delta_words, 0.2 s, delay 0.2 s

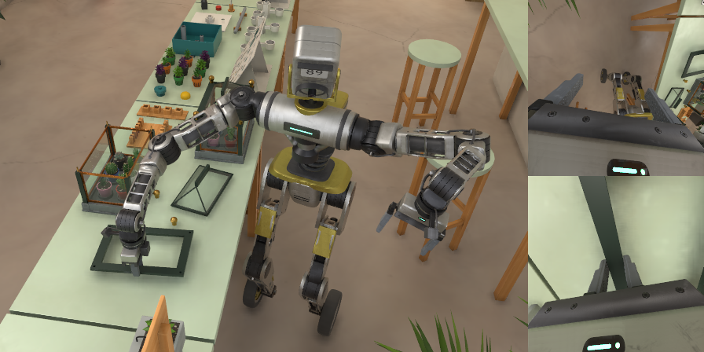R -348 1273 1008, -1 100 -1, 6 1 100, 27. L 376 933 849, -24 97 10, -89 -26 37, 110. Base. Camera 1315, 2 66 75, 100 -4 0

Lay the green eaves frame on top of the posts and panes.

R left 11 up 101 away 23 tipaway 1 cw 5 close 10 L right 0 B500500500
